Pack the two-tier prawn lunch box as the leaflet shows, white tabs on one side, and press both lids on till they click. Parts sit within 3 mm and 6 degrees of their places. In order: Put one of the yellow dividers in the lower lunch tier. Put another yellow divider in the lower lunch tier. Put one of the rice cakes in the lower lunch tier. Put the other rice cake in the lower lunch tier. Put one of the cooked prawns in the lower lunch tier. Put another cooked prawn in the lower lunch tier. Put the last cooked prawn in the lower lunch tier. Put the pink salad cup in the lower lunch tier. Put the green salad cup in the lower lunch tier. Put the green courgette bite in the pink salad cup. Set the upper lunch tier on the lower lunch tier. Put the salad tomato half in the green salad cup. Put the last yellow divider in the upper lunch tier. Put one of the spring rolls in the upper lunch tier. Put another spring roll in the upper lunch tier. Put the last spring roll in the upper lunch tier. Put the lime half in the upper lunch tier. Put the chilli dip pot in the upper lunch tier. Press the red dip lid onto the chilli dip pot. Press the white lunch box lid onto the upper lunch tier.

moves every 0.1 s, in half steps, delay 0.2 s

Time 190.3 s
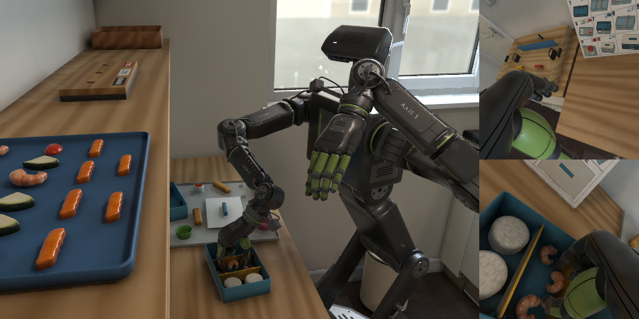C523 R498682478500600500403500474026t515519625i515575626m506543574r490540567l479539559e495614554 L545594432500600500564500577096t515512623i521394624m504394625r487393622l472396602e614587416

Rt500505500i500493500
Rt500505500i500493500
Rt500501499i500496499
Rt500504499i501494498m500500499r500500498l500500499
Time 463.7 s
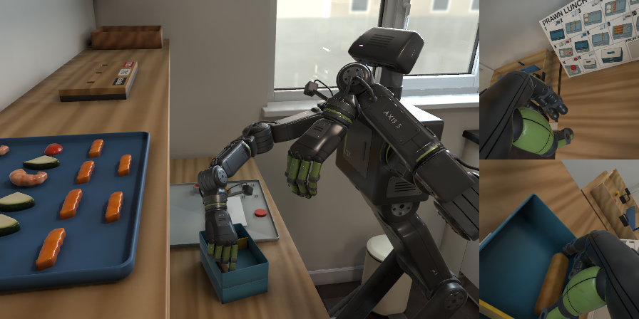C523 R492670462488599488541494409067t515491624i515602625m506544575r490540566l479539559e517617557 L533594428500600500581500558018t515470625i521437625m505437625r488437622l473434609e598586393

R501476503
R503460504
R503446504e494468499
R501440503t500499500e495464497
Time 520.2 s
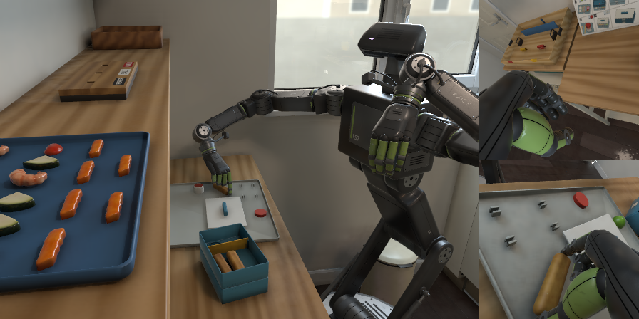C523 R484683595500600500564501423063t516494624i515599626m506544569r490541562l479540556e525612650 L579594452500600500563500578018t515470625i521437625m505437625r488437622l473434609e650586436

hold
R503494500
R503486500
R503474500
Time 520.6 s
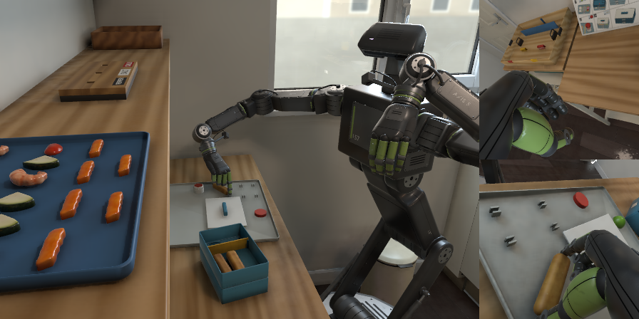C523 R484683595500600500564500423062t515494625i515598626m506544569r490541562l479540556e525612650 L579594452500600500563500578018t515470625i521437625m505437625r488437622l473434609e650586436

R503462500
R500456500
R501454501
R503464500e502484504
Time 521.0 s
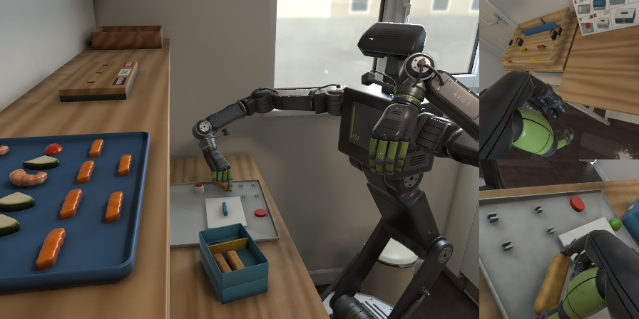C523 R484678595499600500564501423061t515495625i515598626m506544569r490541562l479540556e525610651 L579594452500600500563500578018t515470625i521437625m505437625r488437622l473434609e650586436

R503482500e500490500
Re497494497
hold
hold
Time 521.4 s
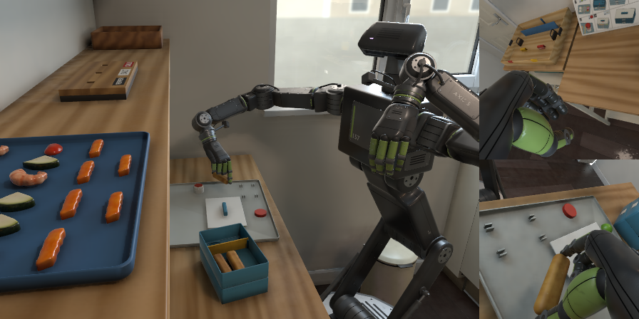C523 R484671595499600500564501423061t515495625i515598626m506544569r490541562l479540556e526607652 L579594452500600500563500578018t515470625i521437625m505437625r488437622l473434609e650586436

hold
hold
R501468501
R503436500
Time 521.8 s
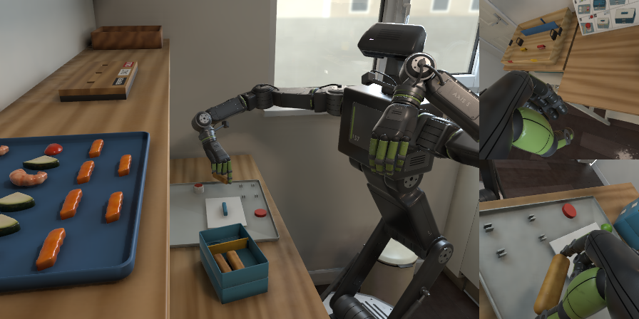C523 R484671595500600500564501423061t515495625i515597626m506544569r490541562l479540556e526607652 L579594452500600500563500578018t515470625i521437625m505437625r488437622l473434609e650586436

R507422487
R514426471499502499500
R526452439499506499500
R533482410500508500500e485490475
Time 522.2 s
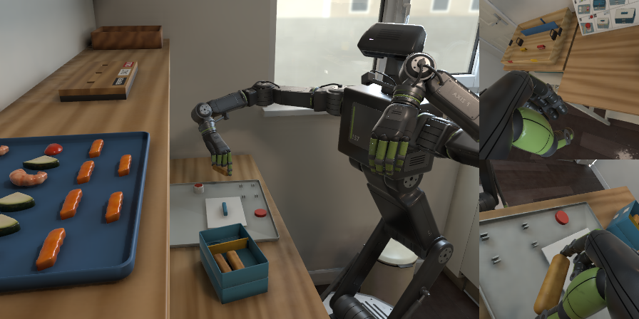C523 R485660594499600500564501423061t515495625i515597626m506544569r490541562l479540556e526604653 L579594452500600500563500578018t515470625i521437625m505437625r488437622l473434609e650586436

R539496399500508500500e481492465
R540496397499508499500e481496462
R539498399499508499500
R539496399500508500500
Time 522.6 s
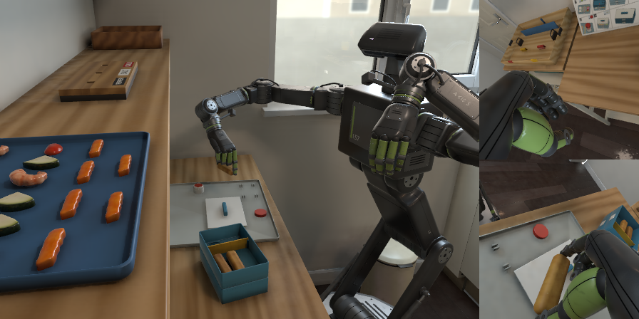C523 R492654574500600500560500420061t515495625i515597626m506544569r490541562l479540556e522601646 L579594452500600500563500578018t515470625i521437625m505437625r488437622l473434609e650586436

R540494400499510501500
R540496400497510500500e480494442
R537498400497508500500e482492433
R537496400500508500500e483496428
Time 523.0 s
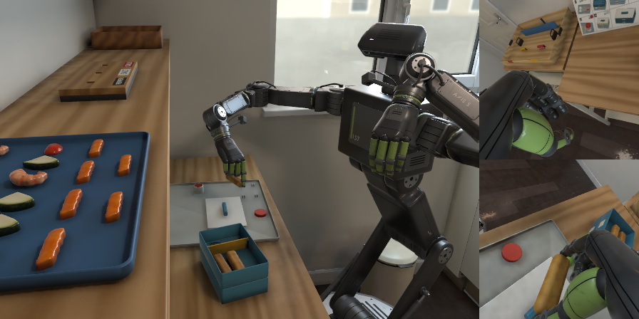C523 R500654551500600500554500416061t515495625i515597626m506544569r490541562l479540556e518601634 L579594452500600500563500578018t515470625i521437625m505437625r488437622l473434609e650586436

R537496400500508500500e488496425
R539496399499508501500e491494420
R539496402499510501500e495496418
R539496402497510500500e501494418
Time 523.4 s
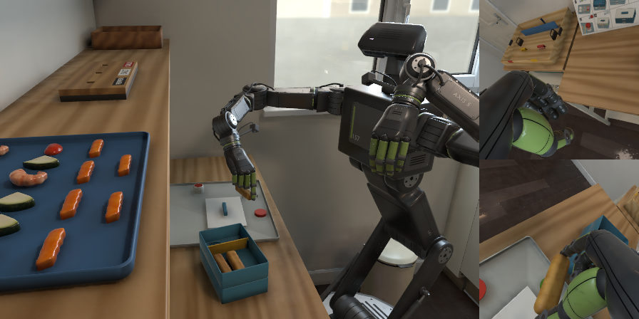C523 R507654531501600500550500413061t515495625i515597626m506544569r490541562l479540556e515600622 L579594452500600500563500578018t515470625i521437625m505437625r488437622l473434609e650586436

R539496402497508500500e507492415
R539496402499508501500e512494409
R536494402499508501500e519494408
R536496404497508500500
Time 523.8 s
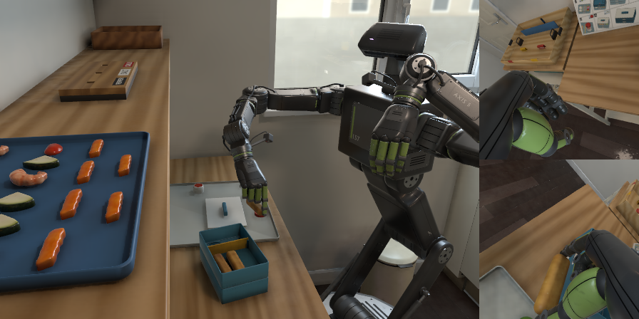C523 R516654509501600500544499410060t515495625i515597626m506544569r490541562l479540556e515598603 L579595452500600500563500578018t515470625i521437625m505437625r488437622l473434609e650586436

R532502420499508501500
R524504440499506501500
R511504471
R504500496
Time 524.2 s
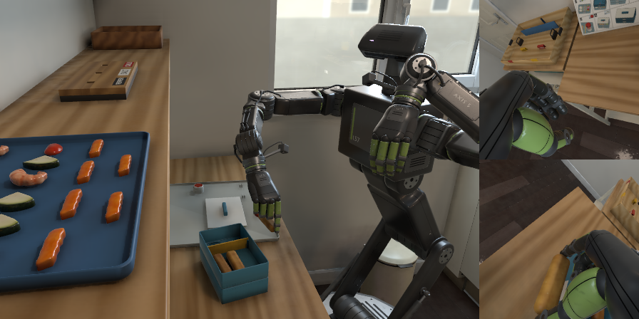C523 R524654486501600500538500407060t515495625i515597626m506544569r490541562l479540556e521598581 L579594451500600500563500578018t515470625i521437625m505437625r488437622l473434609e650587436

hold
R502498504
hold
B508503501
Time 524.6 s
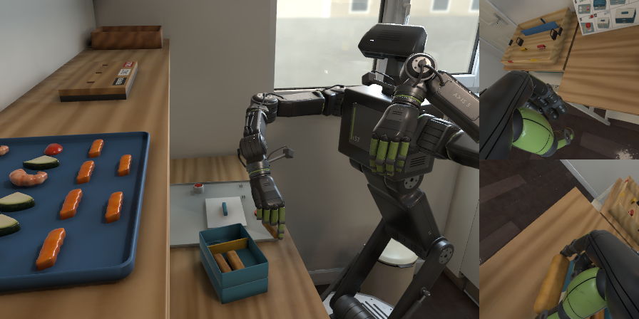C523 R525655484501600499537499407060t515495625i515597626m506544569r490541562l479540556e521599580 L579594452500600500563500578018t515470625i521437625m505437625r488437622l473434609e650586436

B520507501
B531511502
B537513502
B536512502
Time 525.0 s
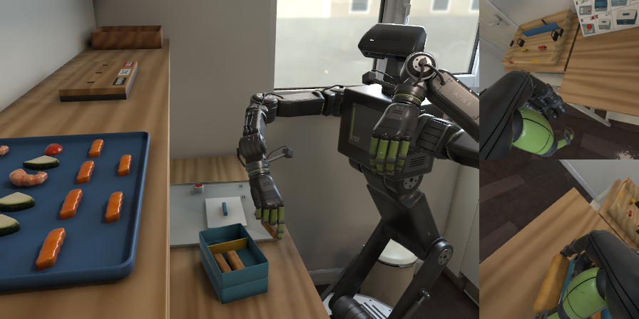C523 R524654481500600499537499407060t515495625i515597626m506544569r490541562l479540556e519599577 L578594450499600500563501578018t515470625i521437625m505437625r488437622l473434609e647587433

B527509502
B513505501
hold
hold
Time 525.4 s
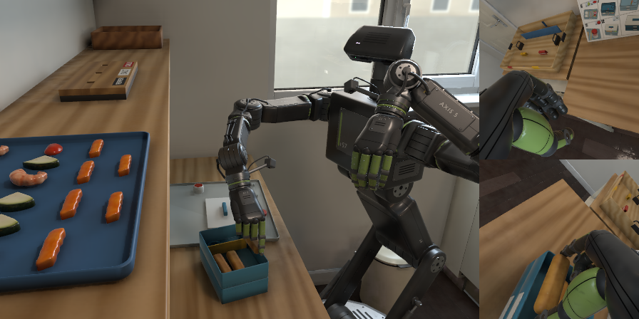C523 R510656466501600500538499408060t515495625i515597626m506544569r490541562l479540556e507598565 L564596435501600501562499578018t515470625i521437625m505437625r488437622l473434609e636586422

hold
hold
hold
hold
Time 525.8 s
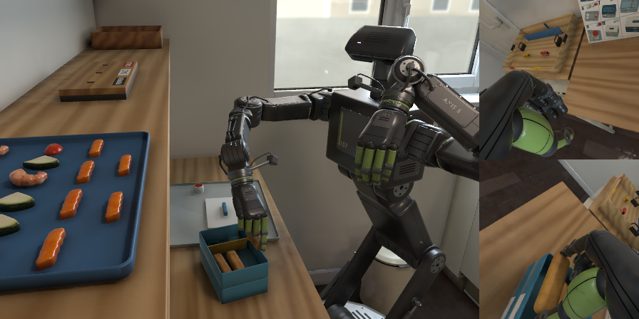C523 R513654469500600499538499408060t515495625i515597626m506544569r490541562l479540556e507598565 L568593438499600500562501578018t515470625i521437625m505437625r488437622l473434609e637586422

hold
hold
hold
R502508507
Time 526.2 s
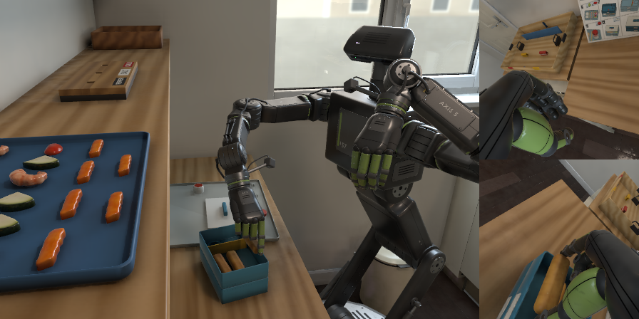C523 R511655468501600499538499407060t515495625i515597626m506544569r490541562l479540556e507599565 L565595436500600500562499578018t515470625i521437625m505437625r488437622l473434609e637587422

R499520507
R499514507
R499502504
hold
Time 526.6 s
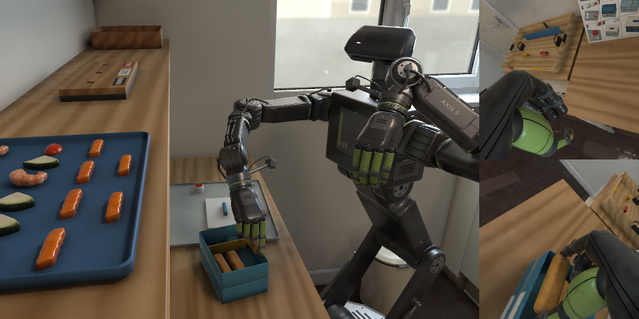C523 R512657469501600499538499408060t515495625i515597626m506544569r490541562l479540556e507600565 L566594437500600500562500578018t515470625i521437625m505437625r488437622l473434609e637587422

hold
hold
hold
L500498503
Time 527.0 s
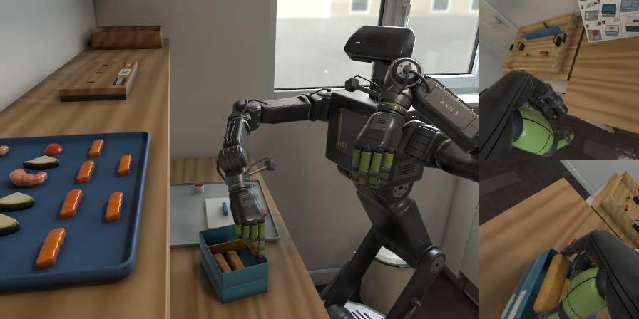C523 R512657469501600499538499407060t515495625i515597626m506544569r490541562l479540556e507600565 L566594437500600500562500578018t515470625i521437625m505437625r488437622l473434609e637587422

R499496504
hold
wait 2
R496512504496498501500
R490528504493498502500
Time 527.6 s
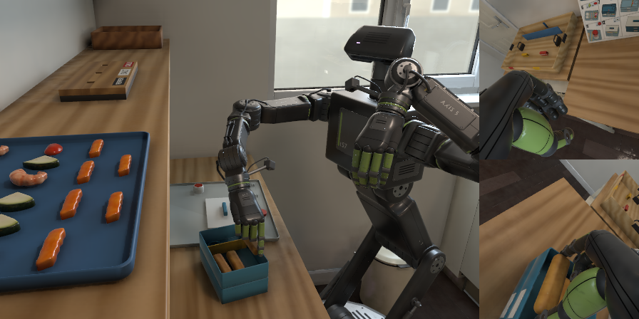C523 R511657469501600499538499407060t515495625i515597626m506544569r490541562l479540556e507600566 L566595437500600500562500578018t515470625i521437625m505437625r488437622l473434609e637587422

R493540504
R497542503
R500536503
R503524503
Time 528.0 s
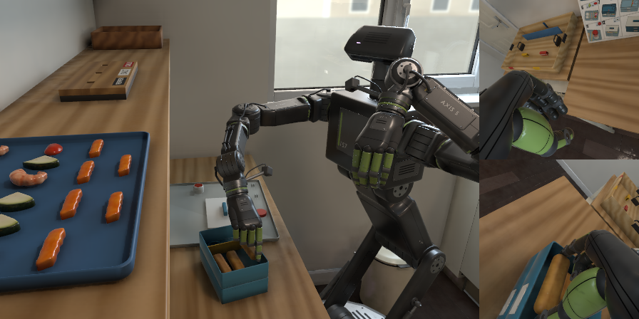C523 R510664469500600496539496408060t515495625i515597626m506544569r490541562l479540556e507606566 L566594437500600500562500578018t515470625i521437625m505437625r488437622l473434609e637587422

R503518503
R501512504
R500506503
hold
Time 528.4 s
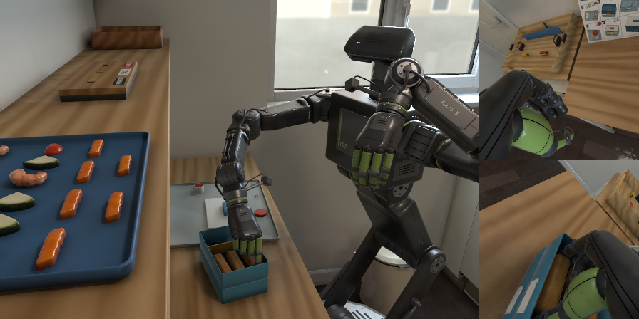C523 R510670469500600496539497408060t515495625i515597626m506544569r490541562l479540556e507609566 L566595437500600500562500578018t515470625i521437625m505437625r488437622l473434609e637587422

hold
Rt501502500i499498500
Rt500501500i500499500
Rt500499500i500501500
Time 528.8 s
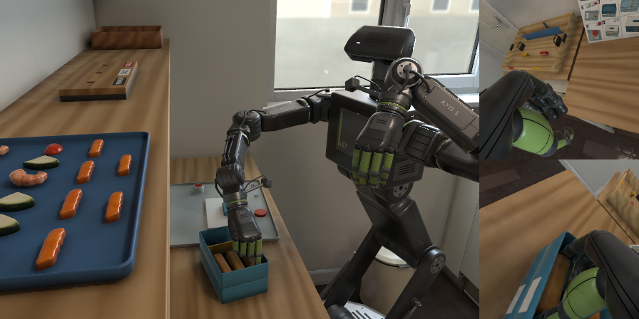C523 R510671469500600496539497408060t515495625i515597626m506544569r490541562l479540556e507610566 L566594437500600500562500578018t515470625i521437625m505437625r488437622l473434609e637587422

R501498504t500497500i501503500
hold
Rt500499500
Ri500501500
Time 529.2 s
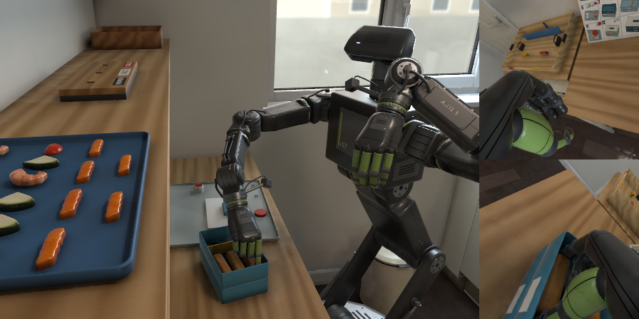C523 R510671469500600496539496408065t516492624i516599626m506544569r490541562l479540556e507610566 L566595437500600500562500578018t515470625i521437625m505437625r488437622l473434609e637587422

hold
hold
Rt500499500i500502500
hold
Rt500499500
hold
Ri500501500
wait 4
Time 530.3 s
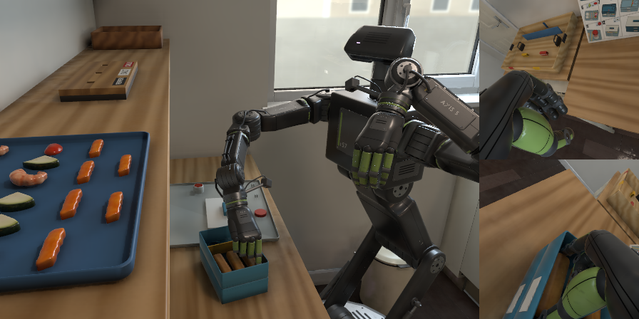C523 R510671469500600496539496408067t516491624i516601625m506544569r490541562l479540556e507610566 L566594437500600500562500578018t515470625i521437625m505437625r488437622l473434609e637587422

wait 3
R501494501e501492493
R501488501
R501470504
R501454504
R500444503t500499500i500501500m500500502r500500502l500500502
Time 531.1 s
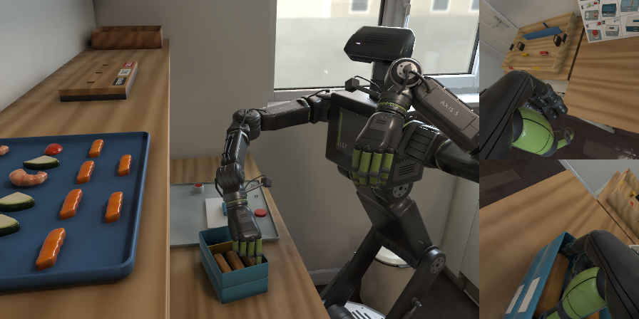C523 R510669469500600496539497408067t516491624i516601625m506544569r490541562l479540556e507607566 L566595437500600500562500578018t515470625i521437625m505437625r488437622l473434609e637587422

R499440501i500502500m500500504l500499502
R489450497l500499503
R479466493i500502499m500500503r500500502
R486484495
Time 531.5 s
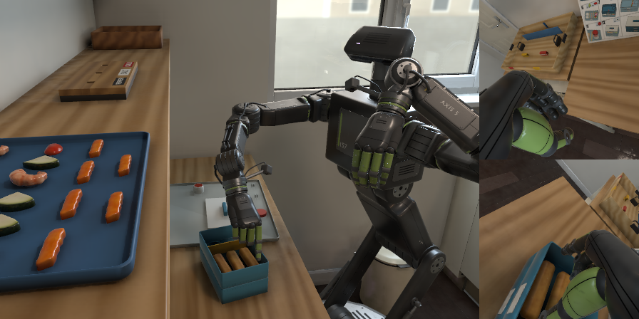C523 R509657469500600496539496408068t516490624i516602625m506544572r490541563l479540557e507602566 L566594437500600500562500578018t515470625i521437625m505437625r488437622l473434609e637587422

hold
R501498504r500499501l500500501
hold
Rt499500500
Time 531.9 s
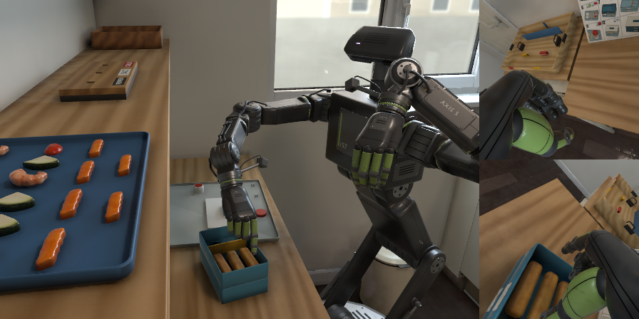C523 R506655468500600496539497408069t516490624i516604624m506544574r490541565l479539559e507602565 L566595437500600500562500578018t515470625i521437625m505437625r488437622l473434609e637587422

hold
hold
hold
R499494516500508500500t500511501i499483502e495486514
R498492531500518500500t500512501e486472534
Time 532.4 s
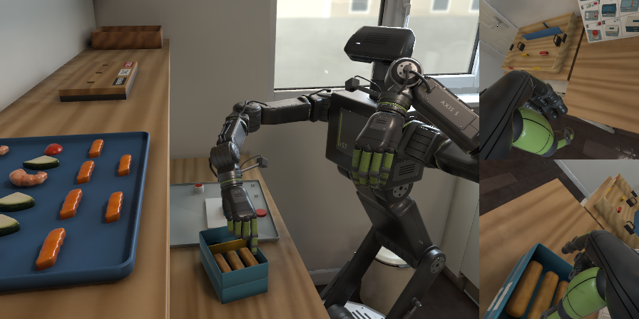C523 R506655468500600496539497408069t515490624i516604624m506544574r490540566l478539560e507602565 L566594437500600500562500578018t515470625i521437625m505437625r488437622l473434609e637587422

R494492544501528501500t500512500i500486500e482470547
R494496552503534500500t500509499i500491499e484468551
R494496552501536499500t500511500i500490500e489456551
R495502554503534500500t500513500i500494500
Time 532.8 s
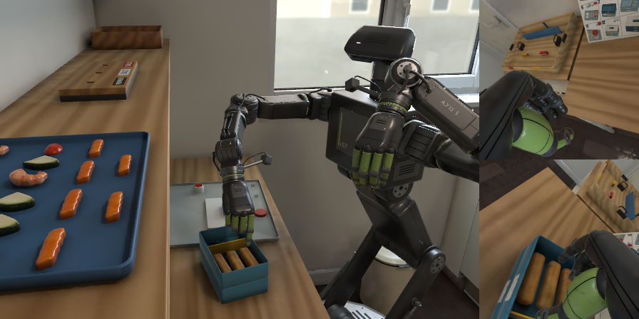C523 R505654475499600497524498403047t515503625i515586625m506544574r490540566l478539560e505597572 L566594437500600500562500578018t515470625i521437625m505437625r488437622l473434609e637587422

R495496554503534500500i500495500
R495496554501536499500t500501500i500497500l501500499
R495498554501536499500t500500499i500495500m500500498r500501498l501500498
R494498555503536497500t500499500i500499500m499500500r499500500l501500500
